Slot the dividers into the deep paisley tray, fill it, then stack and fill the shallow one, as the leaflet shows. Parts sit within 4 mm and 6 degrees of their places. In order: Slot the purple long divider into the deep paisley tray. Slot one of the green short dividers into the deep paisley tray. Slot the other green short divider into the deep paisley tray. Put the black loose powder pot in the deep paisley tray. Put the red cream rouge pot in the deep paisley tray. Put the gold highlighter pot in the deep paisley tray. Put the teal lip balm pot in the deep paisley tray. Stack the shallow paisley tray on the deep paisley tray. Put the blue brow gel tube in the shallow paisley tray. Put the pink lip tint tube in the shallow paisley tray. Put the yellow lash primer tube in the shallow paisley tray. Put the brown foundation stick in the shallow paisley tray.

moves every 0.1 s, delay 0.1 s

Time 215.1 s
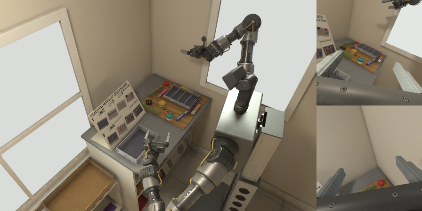C545 R552728615444530577582505557110e633666579 L501779472523507597597492478110e503777343

hold
R500498500 L500498500
R500493500e500493500 L500493500e500493500
R500486500e499486500 L500486500e500486500
R500479500e500479500 L500479500e500479500
R500474500e503478499 L500474500e499477500
R500472500e505477499 L500472500e499475500
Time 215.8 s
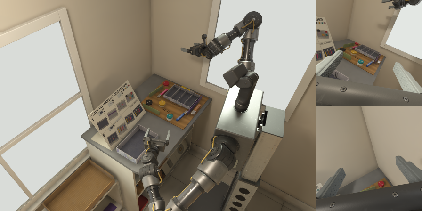C545 R552723615444530577582505557110e634661579 L501774472523507597597492478110e503772343

R501474500e503477500 L500475500e500476500
R501476500e501477500 L501476500e500476500
R500477500e500477500 L501477500e500477500
R500477500e500477500 L500476500e500477500
R500477500e499477500 L500478499e500477500
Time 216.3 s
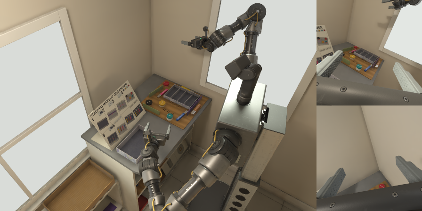C545 R552710615444530577582505557110e635650578 L501761472523507597597492478110e503760343

R500478500e499477500 L500478500e500477500
R500478500e499477500 L500478500e500478500
R500478500e499477500 L500477500e500478500
R500478500e499477500 L500478500e500477500
R500478500e499478500 L500478500e500477500
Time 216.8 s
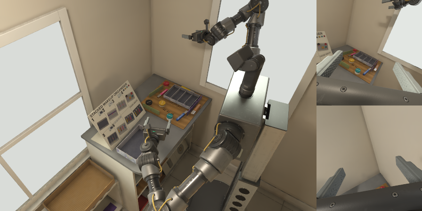C545 R552698615444530577582505557110e635638578 L501749472523507597597492478110e503749343

R500480500e498478501 L500480500e501479500
R500485500e495480502 L500486500e502482500
L500493500
L500498500
hold
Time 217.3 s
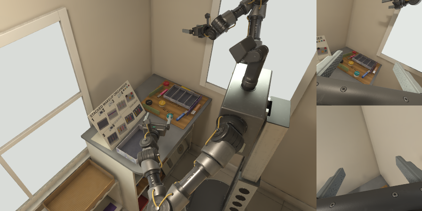C545 R552690615444530577582505557110e633628579 L501741472523507597597492478110e503739343

hold
hold
hold
B501500507
B504500519
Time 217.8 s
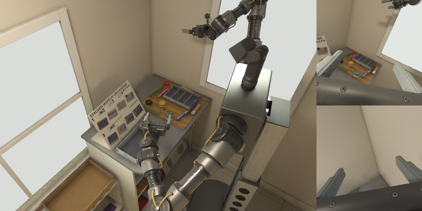C545 R552690615444530577582505557110e633629579 L501741472523507597597492478110e503740343

R499500499 L499500499 B507500536
B510500549
R496500498 B512501561
R497499498 B514501570
R498499498 L499500498 B515501574
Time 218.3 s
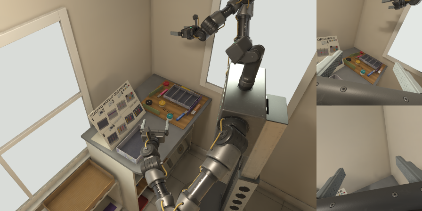C545 R526690607434530569574505568110e612629582 L496741458509507599599492491110e515739331

R500499499 B515501576
B515501574
B514501571
B513501562
B510501550
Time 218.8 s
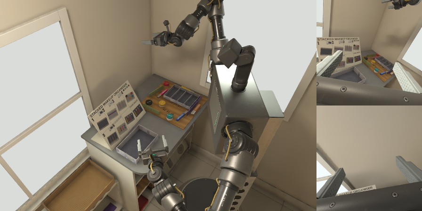C545 R480690581418530549553505585110e570628579 L490741429483507598598492518110e543739311

B508500537
R503499502 L502499502 B504500522
L502499503
R503500504
L501499502
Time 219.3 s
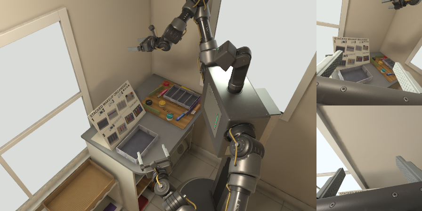C545 R463690565413530540543505590110e552628575 L491742416471507596595491529110e557739306

hold
hold
R499500498
hold
hold
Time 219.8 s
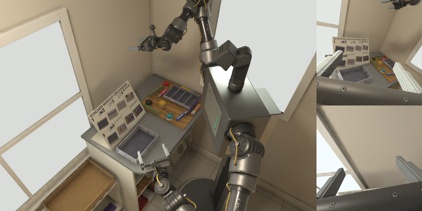C545 R464690566413530540543505590110e553629576 L491741417472507596595492529110e557740306

hold
L500500501
hold
hold
R501503502500500499500
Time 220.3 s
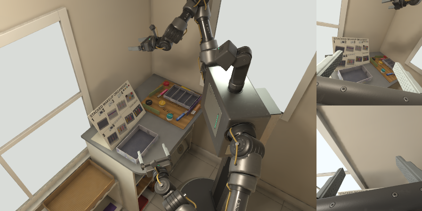C545 R464690567413530540543505590110e553629575 L491741417472507596595492529110e556740306

R502508507501501497500
R504516513502501494500e501505506
R505525519503501491500e502507509
R508533524504501488500e503511514 L500500500
R511540528505501486500e503516517
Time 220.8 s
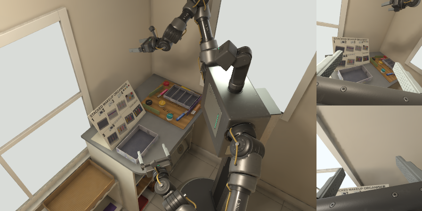C545 R465696571416535541544500590110e553631578 L491741417472507596595492529110e556740306

R515548531505500483500e504519520
R519556532505499481500e505522522
R524563532505497478500e505524523
R529569529504495477500e505528524
R533572526503494476500e506530524
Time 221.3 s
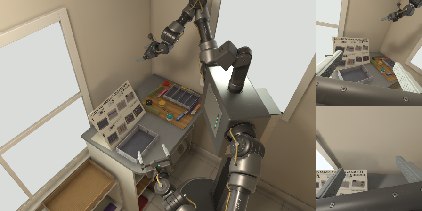C545 R473722586429555545540479589110e555641588 L491742417472507596595492529110e557740306

R538577522502491475500e505534523
R544581518502489474500e506536523
R548581512501486475500e506537522
R552581506500484475500e506539521
R556579500499482476500e506540519
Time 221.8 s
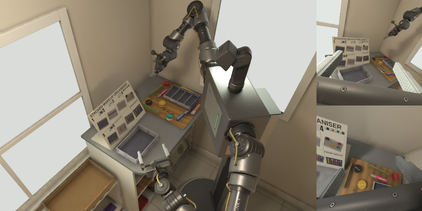C545 R492760596451579537512464592110e558658600 L491741417472507596595492529110e556740306

R559576494497480477500
R560571489496479479500
R561565486496478481500e505539511
R562559482496478483500e507538510
R560552480495478484500e506535508
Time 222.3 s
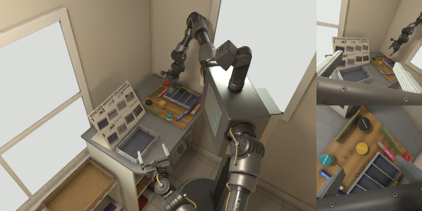C545 R521797593474594521468471590110e560678608 L491741417472507596595492529110e557740306

R556545480495478486500e502533505
R553539480495479488500e503530504
R549533481495481490500e502526503
R543526483495483492500e504523502
R538521486496485493500
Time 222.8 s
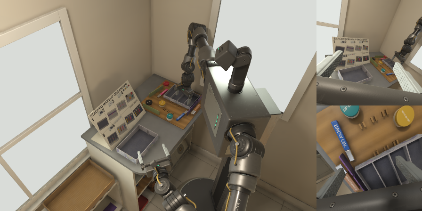C545 R548819583491599506433489573110e563694611 L491741417472507596595492529110e556740306

R529515488497488495500
R524511491498490496500
R515507494498494497500
R507503497499497498500
hold
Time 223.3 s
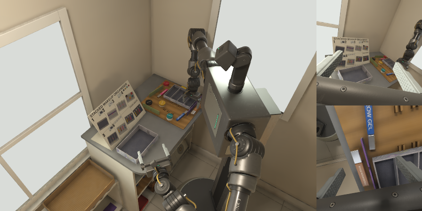C545 R562827577499600500419499559110e563702611 L491741417472507596595492529110e556740306

R500500499
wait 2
R500500500500500500460
R500500500500500500460
R500500500500500500460
R500500500500500500460
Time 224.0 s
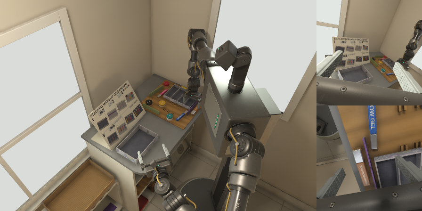C545 R563827577500600500419500558107e563702611 L491741417472507596595492529110e556740306

R500500500500500500460
R500500500500500500460
R500499500500500500460
R500499500500500500463
hold
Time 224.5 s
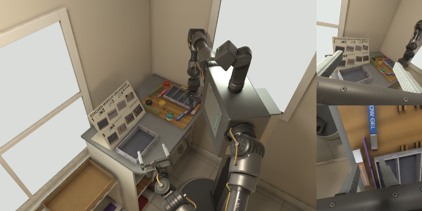C545 R563827577500600500419500558035e563702611 L491741417472507596595492529110e556740306

hold
R500501500
R499509497
R497519493500500501500
R497525493
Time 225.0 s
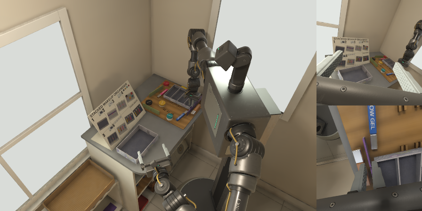C545 R563828577500600500419500558013e563703611 L491741417472507596595492529110e556740306

R499525497
R500520500
R500514500
R500507500
hold
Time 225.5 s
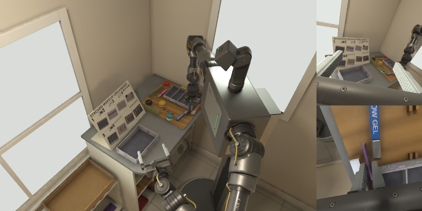C545 R562839575500600500419500558013e562714610 L491741417472507596595492529110e556740306

hold
R500499500500500500487
hold
hold
R500500500
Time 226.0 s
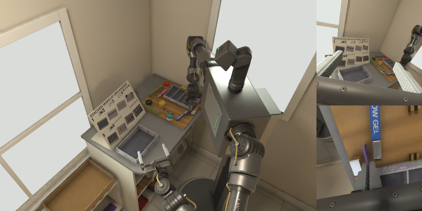C545 R562839575500600500419500558003e562715610 L491741417472507596595492529110e556740306

hold
hold
R500490500
R499478500
R497465497
R492459492
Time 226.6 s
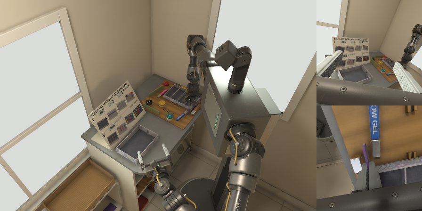C545 R562836575499600500419499558003e562711610 L491741417472507596595492529110e556740306

R479467481
R466480470
R457492462
R454497461
R453500460500499499500
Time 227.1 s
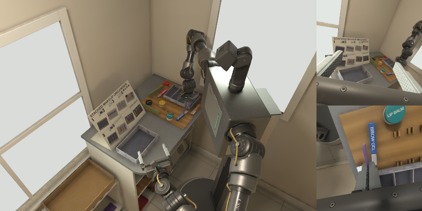C545 R550822565499600500419499558003e560707610 L491741417472507596595492529110e556740306

R453501460e460553481
R453501460
R452501460
R454502460e446533467
R454502459e440519463
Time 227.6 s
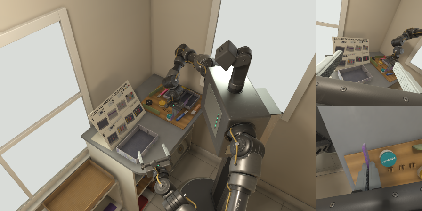C545 R527822545500600499418500557003e542731601 L491741417472507596595492529110e556740306

R454501460e438506461
R453501459e439497459
R454502459e444492458
R453502459500499500500e448488456
R454502460e454487455
